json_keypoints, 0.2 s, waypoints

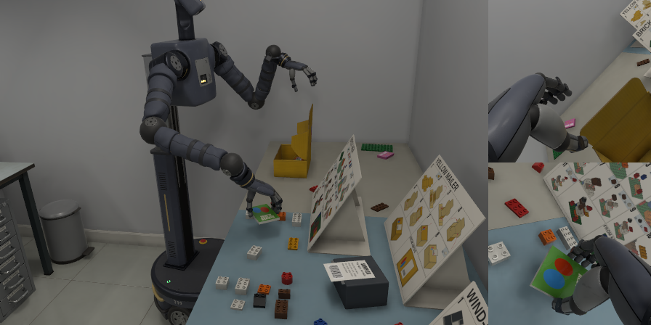R 529 -447 83, 0 0 -100, 74 68 0, 71, tips 15 5 124, 21 90 125, 4 91 125, -12 90 122, -27 88 109. L 514 223 387, 34 -6 -94, -92 18 -34, 72, tips 15 -4 125, 21 -91 125, 4 -91 125, -13 -91 122, -27 -93 108. Base. Camera 942 -1592 726, -36 86 -36, 93 36 -5
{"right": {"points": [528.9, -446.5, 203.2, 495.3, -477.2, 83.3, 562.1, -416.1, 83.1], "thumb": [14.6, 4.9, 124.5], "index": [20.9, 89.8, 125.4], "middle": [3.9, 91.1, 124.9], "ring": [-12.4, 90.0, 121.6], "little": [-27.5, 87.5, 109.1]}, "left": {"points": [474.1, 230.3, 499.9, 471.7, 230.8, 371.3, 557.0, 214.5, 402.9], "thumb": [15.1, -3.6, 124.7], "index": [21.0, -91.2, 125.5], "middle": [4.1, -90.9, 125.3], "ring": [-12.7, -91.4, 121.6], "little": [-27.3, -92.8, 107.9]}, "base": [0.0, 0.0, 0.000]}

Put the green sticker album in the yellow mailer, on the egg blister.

{"right": {"points": [528.8, -446.5, 203.2, 500.6, -472.3, 83.3, 556.5, -421.2, 83.1], "thumb": [14.4, 19.8, 123.8], "index": [20.7, 80.4, 125.9], "middle": [3.9, 88.2, 124.8], "ring": [-12.3, 88.1, 121.7], "little": [-27.5, 88.2, 109.2]}, "left": {"points": [474.0, 230.4, 499.9, 471.6, 230.8, 371.3, 556.9, 214.5, 402.9], "thumb": [15.2, -3.3, 124.7], "index": [20.9, -91.2, 125.5], "middle": [4.1, -91.5, 125.3], "ring": [-12.7, -91.7, 121.6], "little": [-27.3, -92.8, 108.2]}}
